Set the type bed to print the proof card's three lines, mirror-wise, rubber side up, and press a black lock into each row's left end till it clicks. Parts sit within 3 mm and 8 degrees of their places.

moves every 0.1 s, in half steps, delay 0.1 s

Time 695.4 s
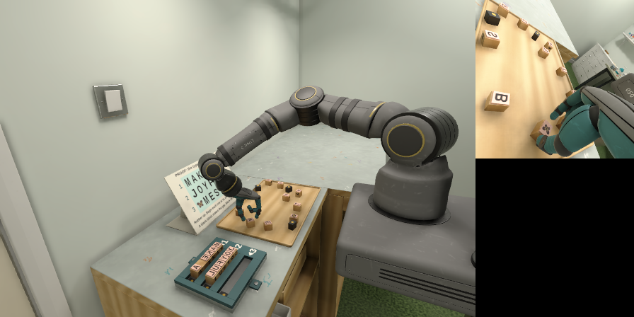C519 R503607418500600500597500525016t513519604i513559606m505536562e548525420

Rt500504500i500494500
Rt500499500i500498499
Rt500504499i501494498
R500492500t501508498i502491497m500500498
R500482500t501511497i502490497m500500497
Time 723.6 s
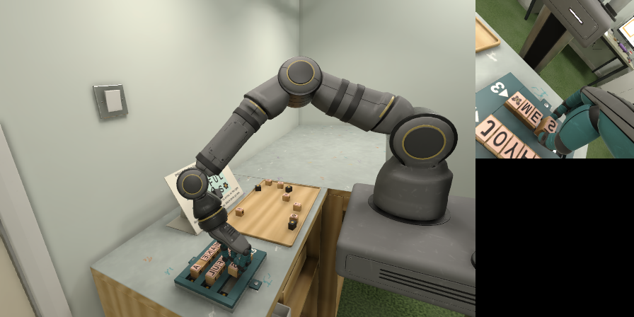C519 R492604363488599510585516449011t513522604i513554605m506537553e533508391

R506506502
R504504501499500497500
R501504503496500492500
R496504505492500485500
R496506507489500482500
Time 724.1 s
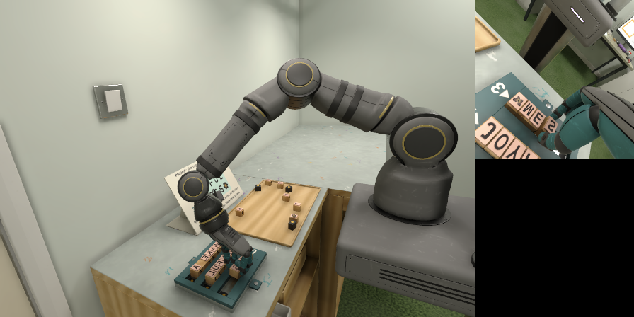C519 R493606364490599509585513449011t513522604i513554605m506537553e533509391

R498504508492500485500
R500502508t500508498i501492498
Rt500503499i500497499
Rt500499500i500501500
Rt501498500i500501500
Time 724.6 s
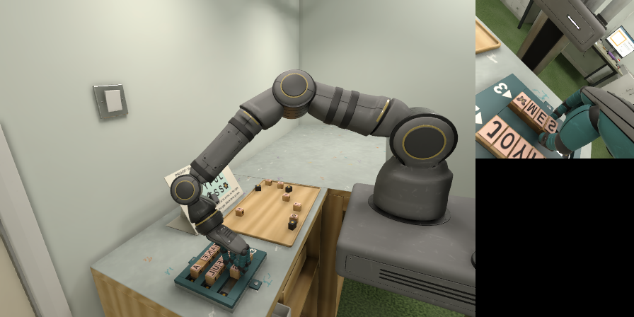C519 R492606364498600505586504448012t512522604i513555605m506537553e531514392

R499500502t501498500i501501500
Rt501497500i501502500
Rt500496500i500504500
R502500501t500497500i500504500
Rm500499504
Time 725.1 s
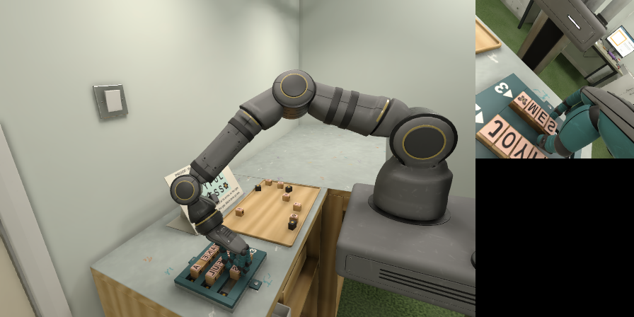C519 R492607365498600505586504448018t513518604i513560605m506537553e531514392

Rm500500505
Ri499501500m500500505
Rm500500505
R499492502m500500504
R499480502
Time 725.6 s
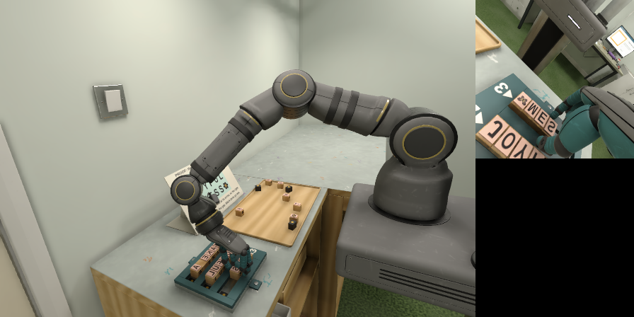C519 R492607365498600505586504448019t513517604i513561605m506537560e531514392

R503468505498502499500
R507458513498508499500m500500501
R513458531498520499500
R521464555500538500500
R532476585500560500500e555450553
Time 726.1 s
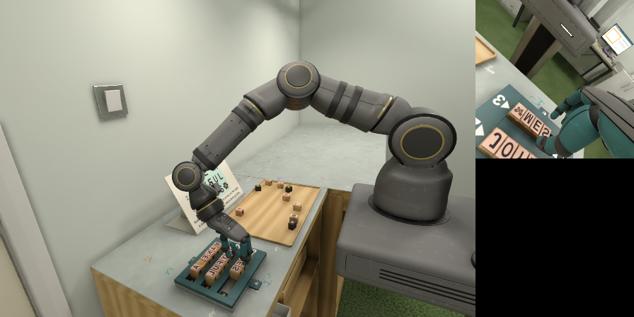C519 R494600368498600504582504442019t513517604i512562605m506537562e534510394

R542486614498580499500
R551494633498594499500
R556498643498600499500
R557498648498604499500
R559498648497604501500
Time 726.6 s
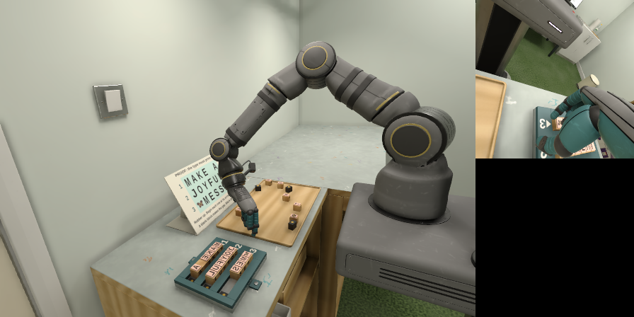C519 R503597393501600504532503405019t513517604i512562605m506537562e549500408

R559500648499604502500
R559500648499604502500
R557500648500604500500
R556500649499604502500
R557500648499604502500
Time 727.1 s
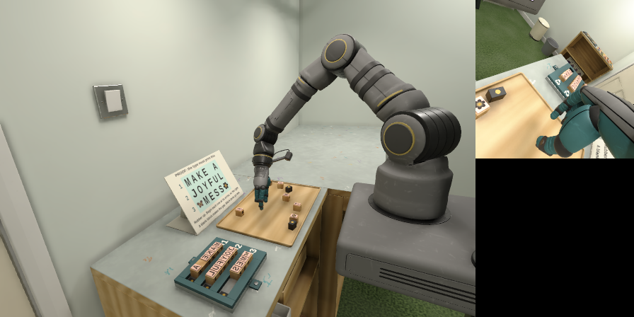C519 R516597425502600501455502411019t513517604i512562605m506537562e569495418

R559500648499604502500
R557500648499604502500
R557500648502604501500
R556504643502602501500
R552506636502596501500e524512510
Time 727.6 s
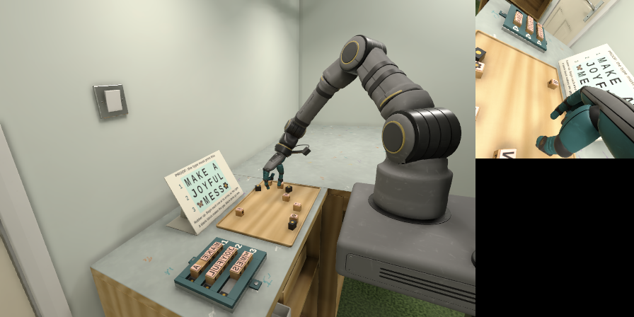C519 R528597457502600499405501469019t513517604i512562605m506537562e582496422

R547514619502586501500e515516513
R536518599502570501500e508518513
R527520573502552501500e506518514
R516520549502534501500e503518511
R508516528502520501500
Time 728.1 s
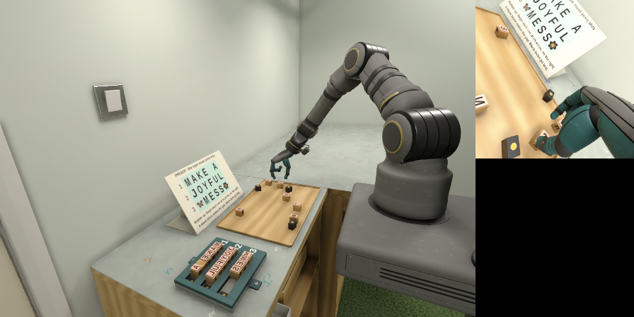C519 R537601481500600499404501527019t513517604i512562605m506537562e586500425

R503510511
hold
hold
hold
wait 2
R497516501500502500500
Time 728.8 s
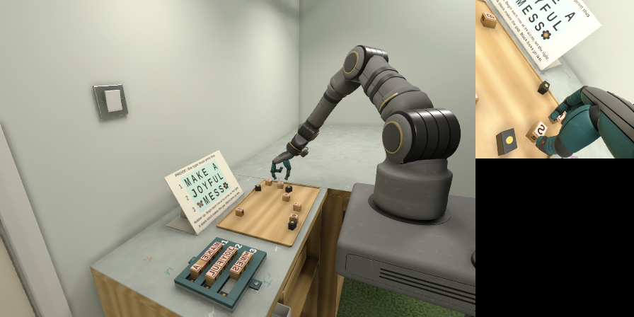C519 R538602482500600500405500531019t513517604i512562605m506537562e586501426

R497532501t500502500i500497500
R497542501t500504500i500494500
R500538500
R500524500t500504501i500494500
R500512500i501494500
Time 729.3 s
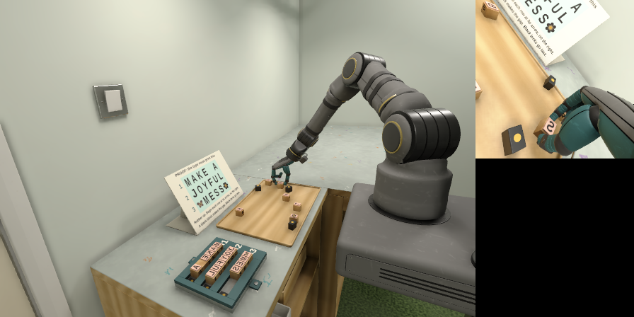C519 R538609482500600499405500531013t513521604i512556606m506537562e587506428

Rt500504500i501496500
R500500500t500503499i500496499
R500492500t501508498i501493498m500500498
R500482500t501511497i501489496m500500497
R499466497
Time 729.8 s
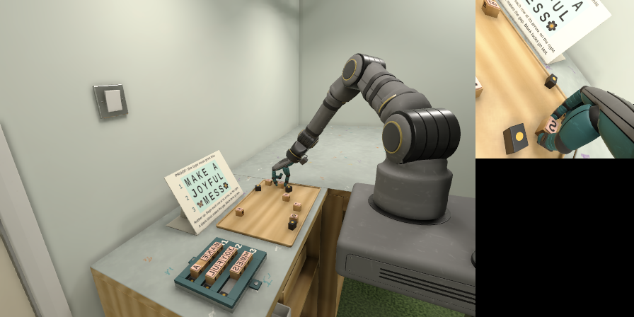C519 R538609482500600500405500532011t513522605i513554606m506537561e587506428

R497452491500502500500t501512497i502488497m500500497
R487446473m500500497
R480448450501502498500t501512497
R468460421499504497500
R457474395499506497500m500500497
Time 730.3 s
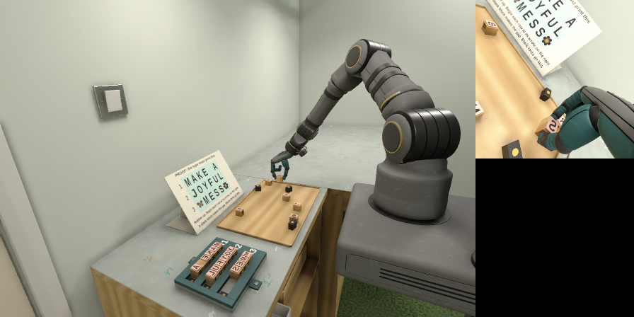C519 R536599477501600500405501533011t513522605i513553606m506537557e586498423

R449486373497506497500
R445494361497506495500
R443500354497506495500m500500498
R443502352497506495500
R443500352497506495500e543522522
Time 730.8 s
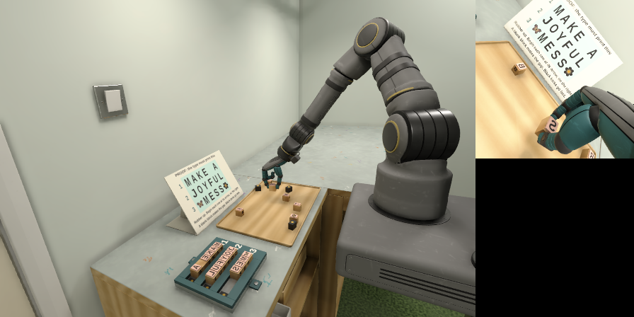C519 R523597446504600499408504538011t513522604i513553606m506537553e590489415

R443498354497506497500e527530529
R440496356499506497500e497532530
R440498356499506497500e461528525
R440498356499506497500e433526521
R441500354497506497500e412526514
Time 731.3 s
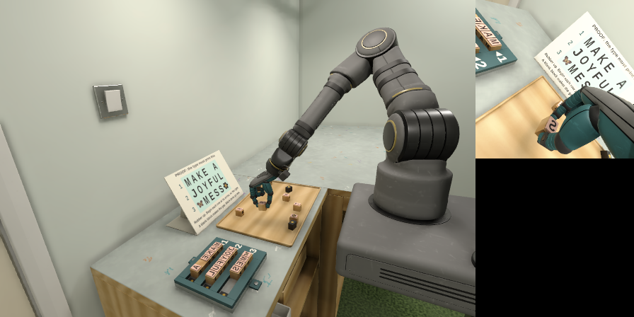C519 R510597414507600497410507542011t513522604i513553606m506537553e588495421

R441500354497506497500e396526505
R443500354497506497500e383530493
R443498354499506497500e374532480
R444500357499506497500e372534466
R446500364499506497500e380534454
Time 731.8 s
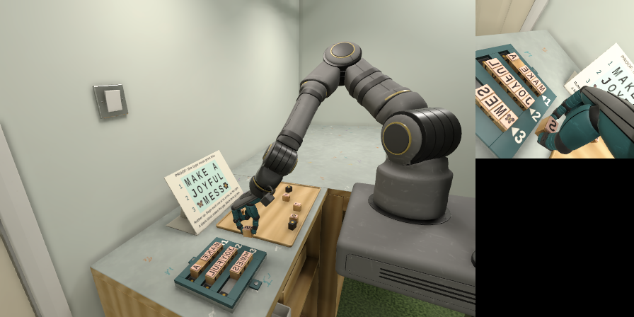C519 R498597382509599495412510547011t513522604i513553606m506537553e563501419

R451500376497506497500e395534448
R461500398e417530451
R470502422499504497500
R482510450
R489520474
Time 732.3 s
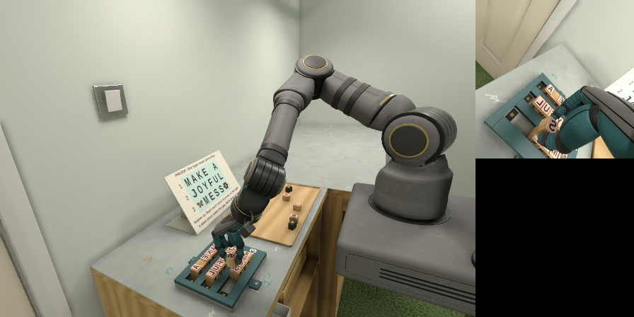C519 R490597361511599494414512549011t513522604i513553606m506537553e547506411

R495528488
R497532497
R499524502
hold
hold
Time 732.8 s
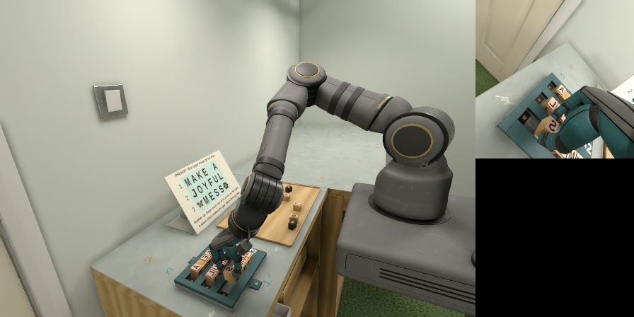C519 R489603359511599494414512550011t513522604i513553606m506537553e542510408

hold
R500498500
hold
R499502502500502500500t502512497m500501499
R500506506499506502500
R501510509
R502512507499504502500
R503510505
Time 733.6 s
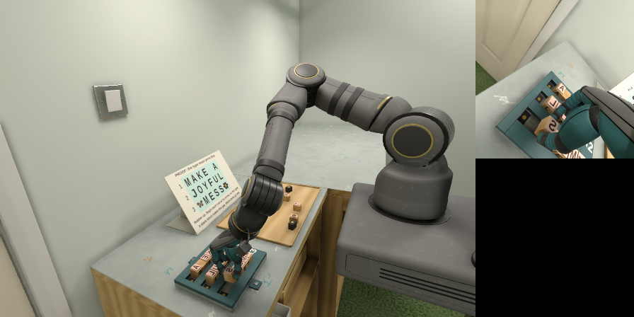C519 R489604359510599493415512552011t514522605i513553606m506538552e541511408

R499506504
R499504504499500502500
R499504504503500505500
R504504501505500510500
R508504500509500518500e492506491
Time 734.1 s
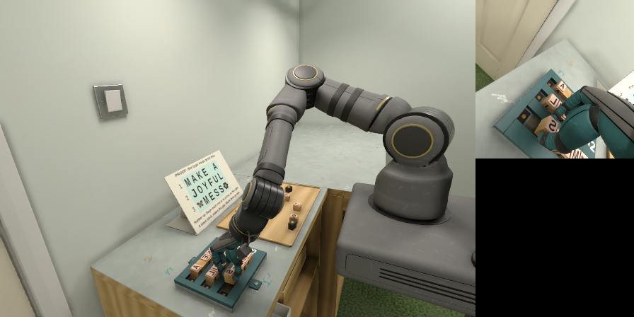C519 R489606360508600494415510552011t514522605i513553606m506538552e540511407

R508504500509500518500
R508502502507500513500
Rt501506499i501494499
R503500503t500499500i500499500
Ri500501500
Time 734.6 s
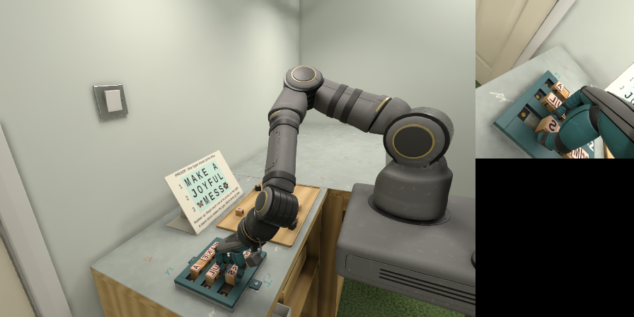C519 R490607361499600499415500552012t514522605i513554606m506538552e540512406

Rt500498500i500501499
Rt500498500i500502500
Rt500497500i500502500
Rt500494500i500507500m500499504
Rt500497500i500506499m500498506
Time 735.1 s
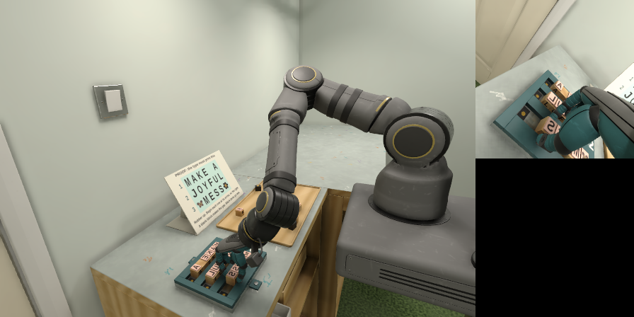C519 R490607361499600499415500552016t513519605i513557606m506538552e540512407

Ri500504499m500499507
Rt499501500m499500505
R499492502m499500504
R499480502
R501468503500504500500m500500502
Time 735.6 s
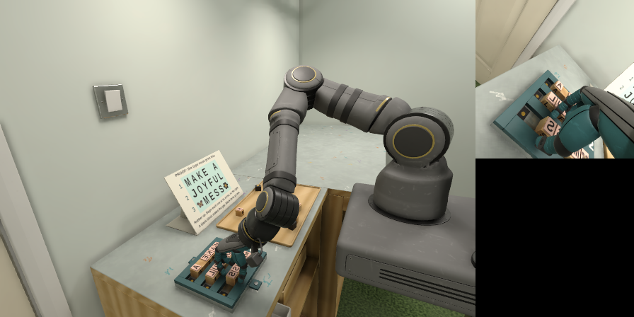C519 R490607361499600499415500552020t513517605i513562605m505536560e540512407

R506460506500508500500
R512460516500522500500
R523464528500540500500e511484504
R535474542500564500500e507494504
R545484556501584498500e501502504
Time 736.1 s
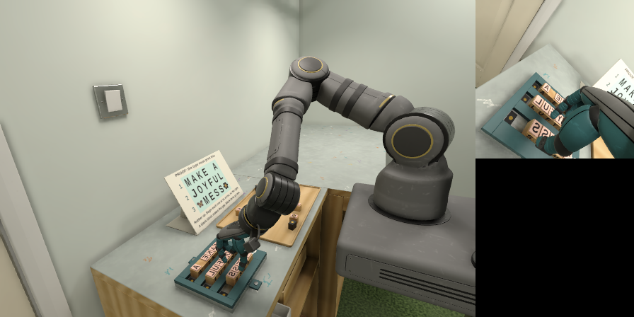C519 R492598364499600499424500565020t513517605i513562605m505536562e543507407

R553492567501598498500e499508504
R557496572501606498500e501510509
R561500573500610500500e505514516
R560500575500612500500e512514523
R560500575501612498500e518514529
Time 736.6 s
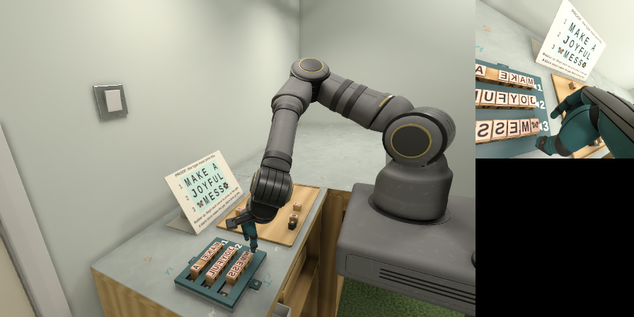C519 R504597378499600499489501599020t513517605i513562605m505536562e544509410

R560500575501612498500e527514536
R560500575501612498500e536512540
R560500575501612498500e545508543
R558500575501612498500e551506543
R559500573501610498500e560504544
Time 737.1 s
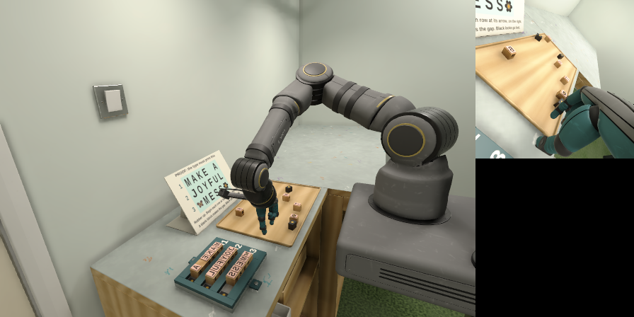C519 R516597392499600500560501580020t513517605i513562605m505536562e550510417

R561500573500610500500e570504545
R561498573500610500500e579502543
R559500573500608500500
R554506567500602500500
R549512559500590500500
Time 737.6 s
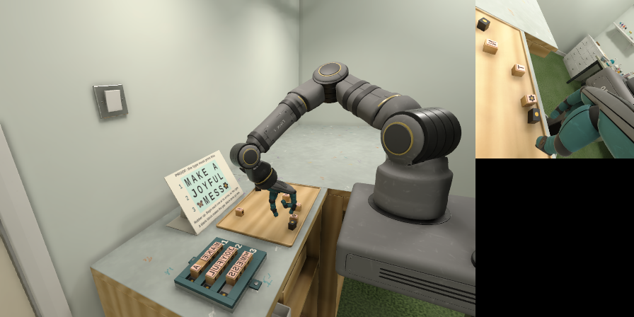C519 R530597410499600500600501500020t513517605i513562605m505536562e569511428

R541516550500574500500
R530520539500556500500
R519520525500536500500
R510516514500520500500
R505510506
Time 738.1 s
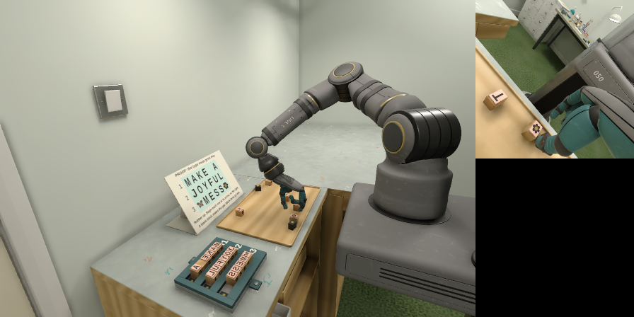C519 R537601419500600500589501455020t513517605i513562605m505536562e578512430

R501504503500504500500
hold
hold
R500516500
R500532500t500503500i499498500e493526508
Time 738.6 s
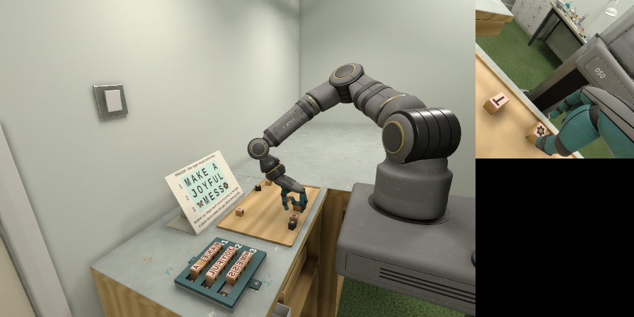C519 R537602419500600500588501452020t513517605i513562605m505536562e578513431

R500542500t500506500i499496500
R500538500i500496500
R499524502t500505500i500495500
Rt500505500i500495500
hold
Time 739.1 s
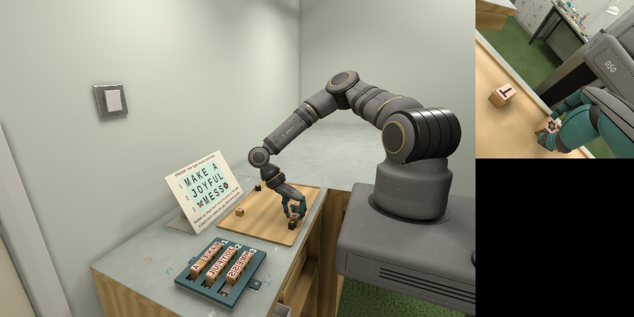C519 R538609419500600500588500452013t513522605i513558605m505536562e577517432

Rt500502499i500498499
R498492499t500505498i501494498m500500499
R498482499t501510497i502490497m500500497
R499464497500498500500
R497452495500494500500m500500497
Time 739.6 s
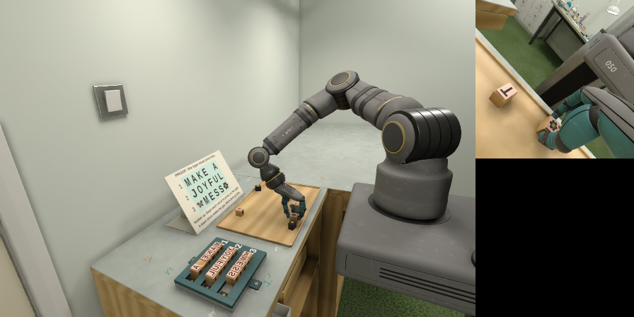C519 R537608419500600500588501452010t513524604i513556605m505536560e577516432

R490446486500480500500m500500497
R481450475500464500500
R467464458499442502500m500500497
R457478445499424502500e443492480
R447488435499408504500e430498476
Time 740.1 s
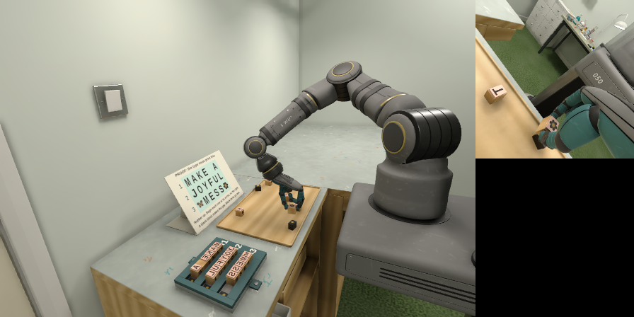C519 R533598414499600500597501475010t513524604i513556605m505537556e572510428

R444494430501400504500m500500498e425502472
R441498427499396504500
R440500425499396504500
R440500425497394503500m500501499
R440500425497394503500e441500461
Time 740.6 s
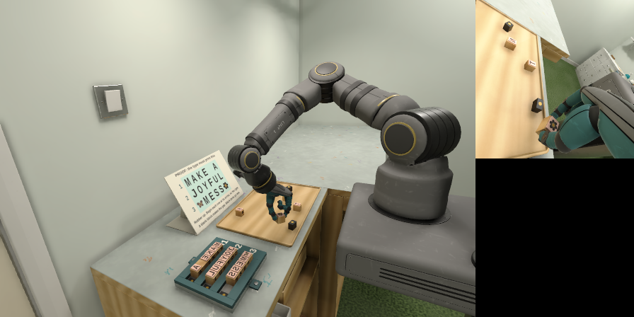C519 R522597400497600498591504542010t513524604i513556605m505537554e559510423

R442498425497394503500e449500461
R440498425497394503500e455500463
R440498425495394503500e463496463
R439500427495394503500e468496467
R439500427496394501500e475496471
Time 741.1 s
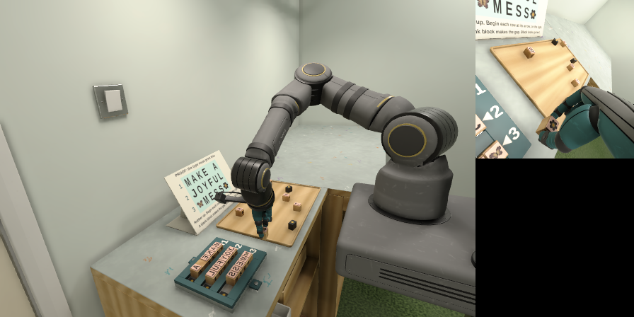C519 R508597382499600493525507597010t513524604i513556605m505538553e546510412

R439498427496394501500e480496477
R440498425494394500500e485498481
R440498425494396498500e488500486
R444500430494402498500e491502489
R448500438496410499500e494504494
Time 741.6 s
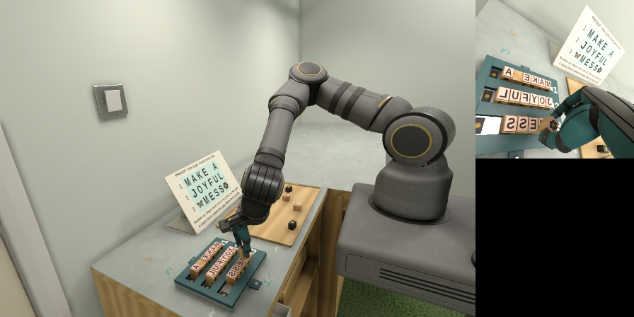C519 R495597365506599491449511585010t513524604i513556605m505538553e542510408

R457500449496426499500e496504499
R468500461498444499500e496506499
R478508476498464499500
R487518488498478499500
R493528496
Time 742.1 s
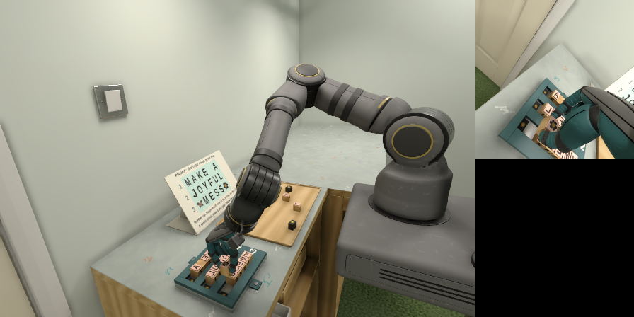C519 R487597356511599494417512554010t513524604i513556605m505538553e541511407

R498532499
R500524500
R502512501
Rt502510497m500500499
hold
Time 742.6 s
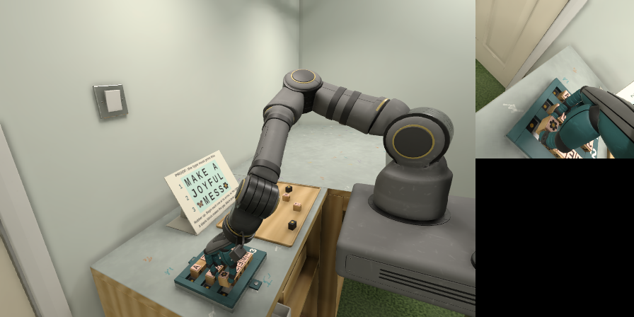C519 R486603355511599494414513550010t513524604i513556605m505538553e539514407

hold
hold
hold
R501506503
R503512505497498501500
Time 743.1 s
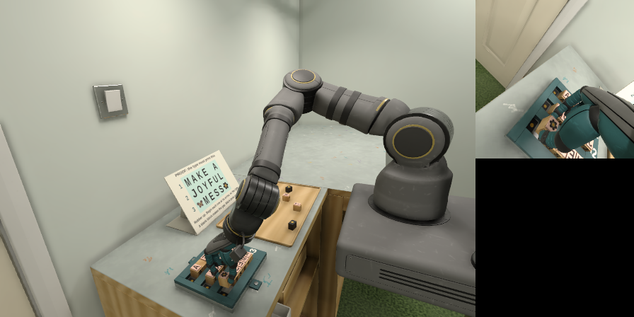C519 R487603355511599494414513550010t514525604i513556605m505537552e539514407

R505514506
R505512506
R500508506500500500500
R498506506
R499504504501502503500
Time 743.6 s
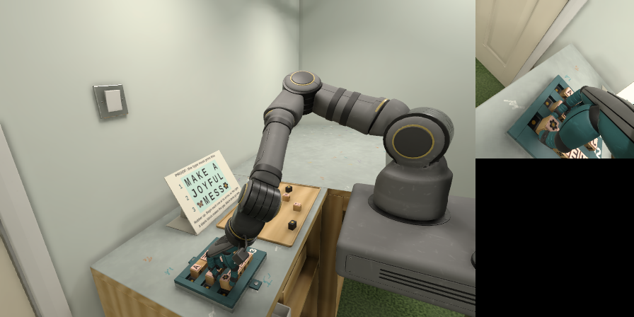C519 R487605356511599493414513549010t514525604i513556605m505537552e539515407

R501504503504500508500
R504504501508500515500
R506502500511500518500
R506502502508500515500
R505500504t500508498i500493498
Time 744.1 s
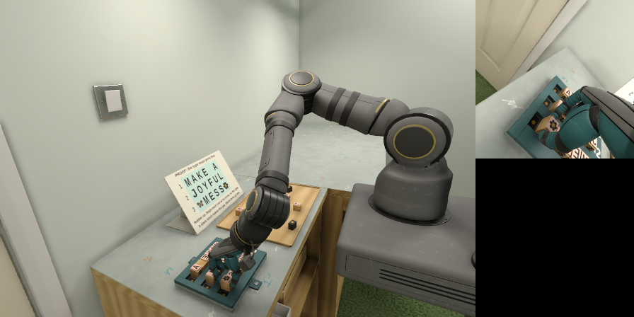C519 R487606356503600498413503550010t514524604i513556605m505537552e538515406

R503500503501500503500t500503500i500498500
R501502503t500499500i500501500
R501502503t500499500e499508504
Rt500498500i500502500
Rt500498500i500502500
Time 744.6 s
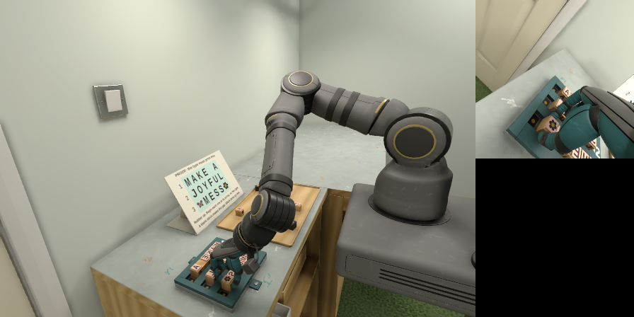C519 R488607356500600499413501550013t513522604i513558605m505537552e538515405

Rt500497500i500503500
Rt500496500m500499502
Rm500499506
Rm500499507
R500496500m500500507
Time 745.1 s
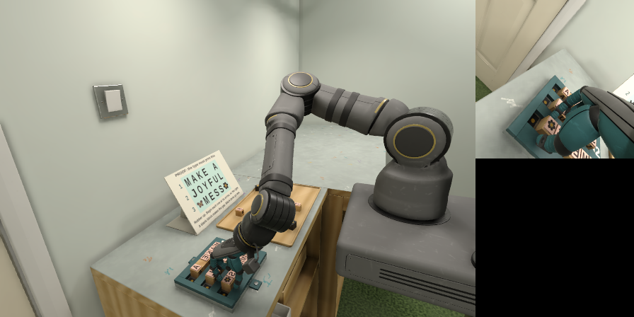C519 R488607357500600499413501550018t513518604i513561605m505536556e538515406

R500486500i500501500
R501474503m500500503
R503462509500504500500
R511458520500508500500m500500501
R520460542500520500500
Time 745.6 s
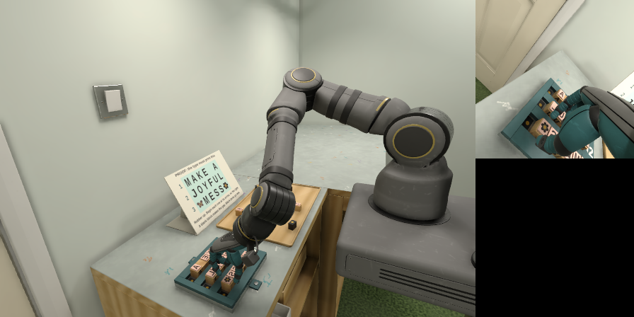C519 R488602357500600499414501551019t513518604i513562605m505536562e539513406

R533468569500534500500e541472530
R547480598500548500500e552476541
R558490623500558500500e561480546
R566496638500566500500e569480547
R570498643503568499500e574480544
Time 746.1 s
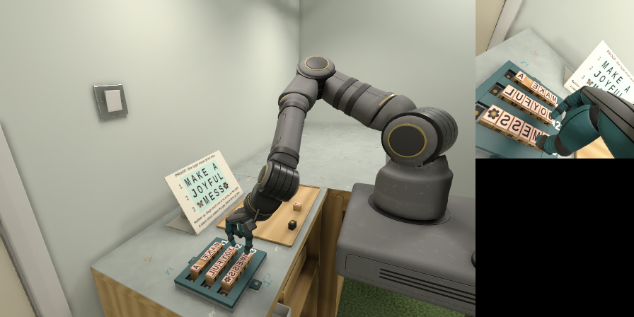C519 R497597375500600498433501574019t513518604i513562605m505536562e549507413

R572500646503570499500e578482539
R572500646503570499500e579484535
R572500646500572500500e581484529
R572500646500572500500e578486524
R570500645501572498500e574490519
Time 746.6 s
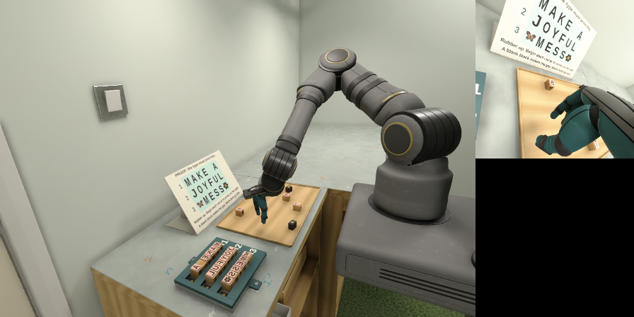C519 R512597407499600499480501598019t513518604i513562605m505536562e566503422

R570500645501570498500e569496515
R570500645501570498500e563500513
R570498645503570499500e555504513
R570500645503570499500e546512514
R570500643503570499500e537518516
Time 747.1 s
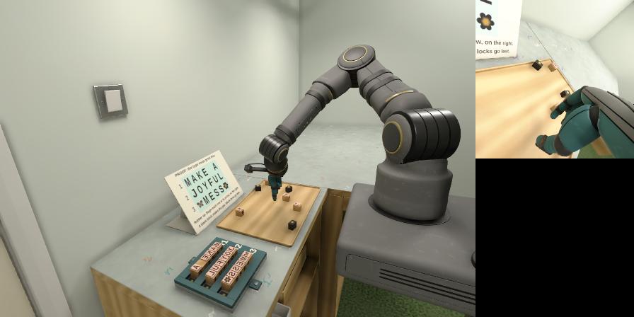C519 R527597438499600499533501594019t513518604i513562605m505536562e581502425

R568506638500566500500e528526517
R563510628500562500500e517532518
R552516608500552500500e507536519
R542518586503542499500e501536517
R530520560503528499500
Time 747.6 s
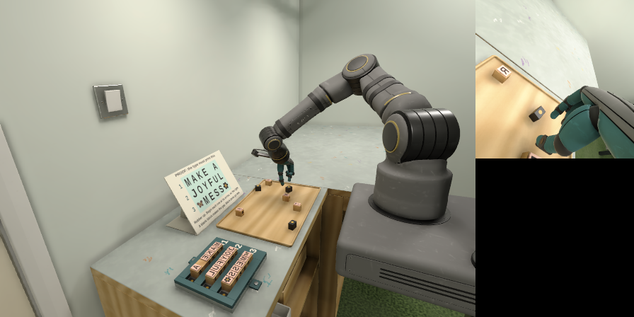C519 R542600468500600499574501567019t513518604i513562605m505536562e587509430

R518520537503518499500
R507514519
hold
hold
hold
